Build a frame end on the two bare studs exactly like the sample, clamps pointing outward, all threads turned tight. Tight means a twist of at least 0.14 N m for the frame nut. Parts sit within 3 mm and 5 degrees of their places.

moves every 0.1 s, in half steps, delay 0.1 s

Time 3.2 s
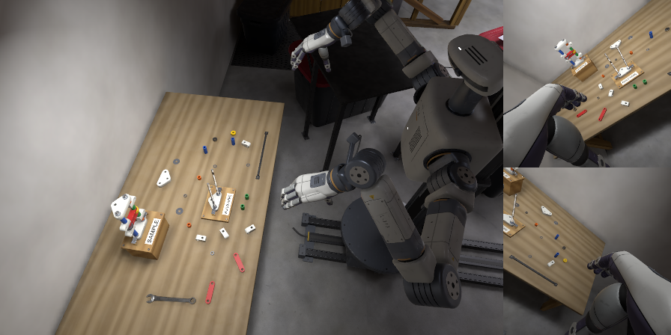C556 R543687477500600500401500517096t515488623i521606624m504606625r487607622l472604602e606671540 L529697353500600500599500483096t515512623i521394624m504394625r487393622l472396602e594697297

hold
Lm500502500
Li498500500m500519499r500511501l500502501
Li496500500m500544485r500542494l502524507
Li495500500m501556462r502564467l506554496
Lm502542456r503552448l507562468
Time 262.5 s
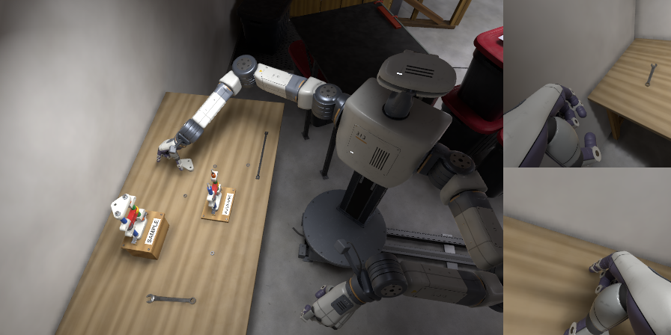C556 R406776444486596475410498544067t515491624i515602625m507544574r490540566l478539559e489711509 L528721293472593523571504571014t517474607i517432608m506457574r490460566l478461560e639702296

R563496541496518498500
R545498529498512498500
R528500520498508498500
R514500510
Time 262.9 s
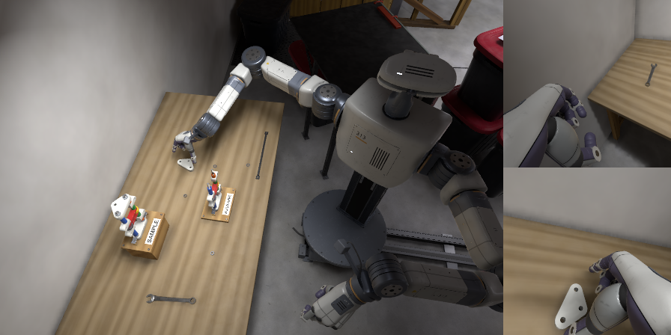C556 R417775451483595475416499554067t515491624i515602625m507544574r490540566l478539559e495710515 L528721293472593523571504571014t517474607i517432608m506457574r490460566l478461560e639702296

R506500504500502500500
hold
hold
hold
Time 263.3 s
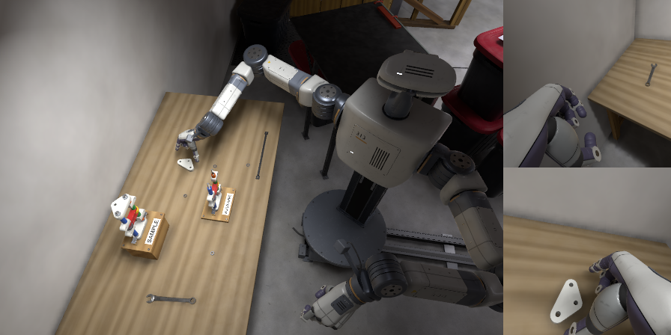C556 R419775452482595475417499555067t515491624i515602625m507544574r490540566l478539559e496710517 L528721292472593523571504571014t517474607i517432608m506457574r490460566l478461560e639702296

R496508494
R490518486
R486534480
R484544476500498498500
R488548482
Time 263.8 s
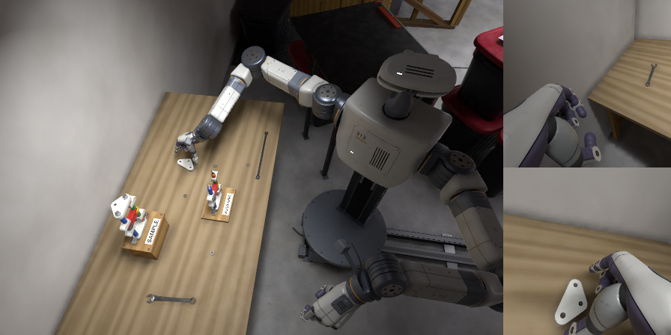C556 R417779450483595475417500555067t515491624i515602625m507544574r490540566l478539559e492710512 L528721292472593523571504571014t517474607i517432608m506457574r490460566l478461560e639702296

R492540488
R496528494
R498514498
hold
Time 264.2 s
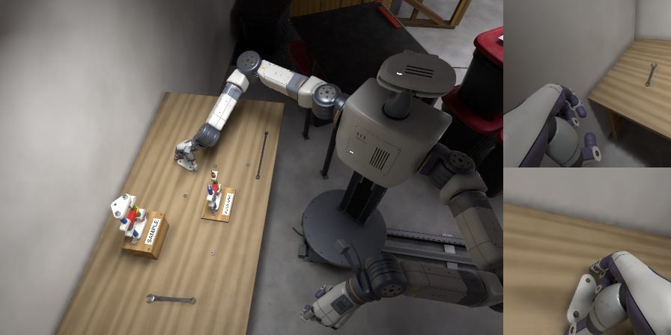C556 R415786447484595474416500555067t515491624i515602625m507544574r490540566l478539559e490711510 L528721293472593523571504571014t517474607i517432608m506457574r490460566l478461560e639702296

hold
hold
R500500500t500507501i500495501
hold
Ri500495500
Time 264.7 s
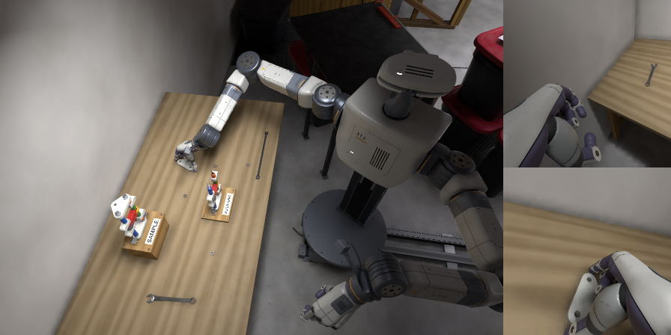C556 R415787447483595474416500555062t516494624i515599626m507544574r490540566l478539559e490711509 L528721292472593523571504571014t517474607i517432608m506457574r490460566l478461560e639702296

Rt500504500i500496500
Rt499503500i500496500
Rt500501500i500498500
Rt500504501i500495501r500500499
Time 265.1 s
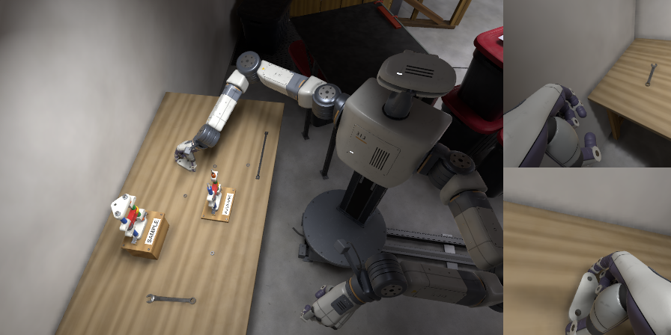C556 R415787447483595474416500555056t515498625i515595625m507544574r490540566l478539559e490711509 L528721292472593523571504571014t517474607i517432608m506457574r490460566l478461560e639702296

Rt500510501i500490501m500500497r500500497l501501498
Rt500515501i500486501
Rm500500497r500500497l501501497
R500496500t501514501i501486501m500500497r500500497
R500486500m500500497r500500497l500500498
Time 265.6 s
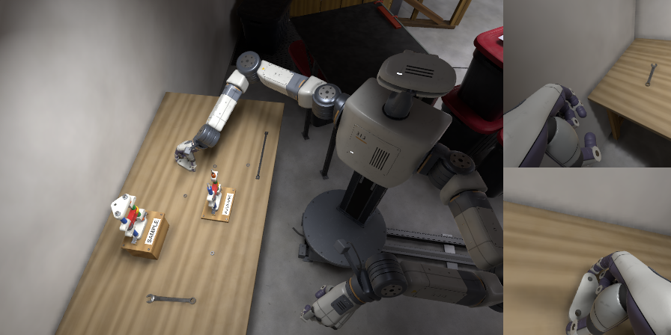C556 R415787447483595474416500555054t515500625i515593626m507544571r490540563l479540556e490711509 L528721292472593523571504571014t517474607i517432608m506457574r490460566l478461560e639702296

R494476490500496502500m500500497r500500497l500500498
R481472470500490502500m500500497r500500497l500500498
R463476447500482500500
R447486423500474500500m500500497r500501497l500501498e461500447
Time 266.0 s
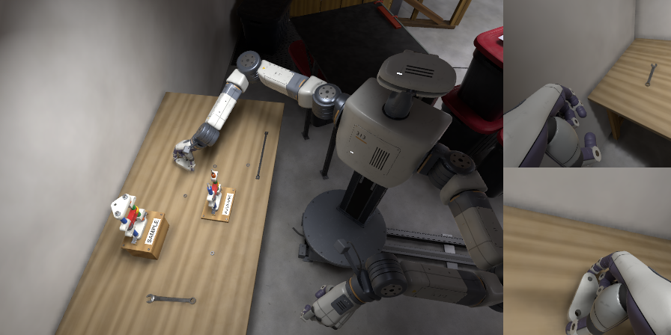C556 R414783445483595474415500552054t515500625i515593626m507544567r490540560l479540554e489711509 L528721293472593523571504571014t517474607i517432608m506457574r490460566l478461560e639702296

R439496413500470500500e455500433
R436500407500468500500e455502421
R436498407500468500500i500486501m500501498r500501499l500501499e459506419
R438494409500466500500e467504421
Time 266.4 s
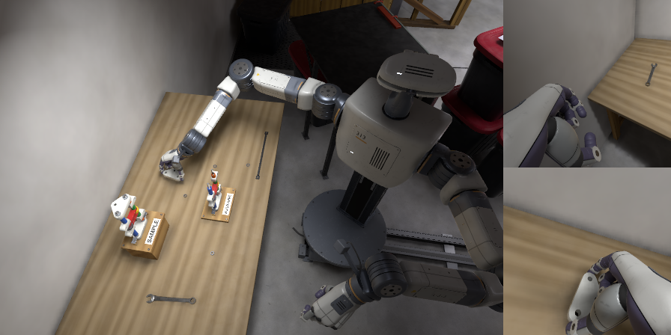C556 R401782426491595471405500532054t515500625i515593626m507544564r490541557l478541552e479712492 L528721292472593523571504571014t517474607i517432608m506457574r490460566l478461560e639702296

R443488415500462502500e471506422
R449484421500460502500r499501499e477504426
R457478433500460502500
R467468447500462500500
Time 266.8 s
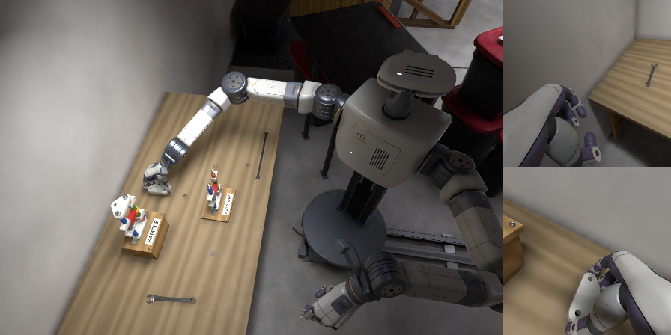C556 R391779409498595470400500506054t516500625i515593626m507545563r490542556l478542551e474713477 L528721292472593523571504571014t517474607i517432608m506457574r490460566l478461560e639702296

R475462458500462500500
R485452468500462502500
R496450480500462502500
R506442488500460502500
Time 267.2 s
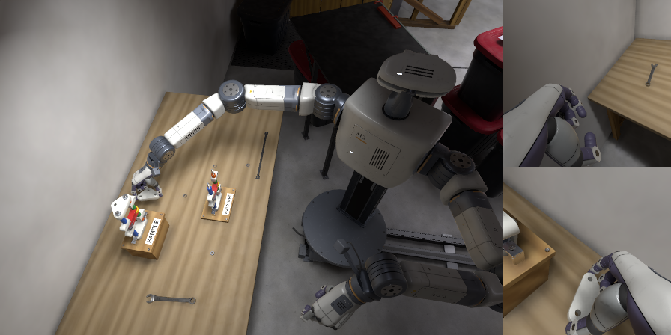C556 R387772401505595470401500483054t516500625i515593626m507545563r490542556l478542551e473713471 L528721292472593523571504571014t517474607i517432608m506457574r490460566l478461560e639702296

R516440494500460500500
R524440498500460500500
R534440501500460500500
R542440503500460500500
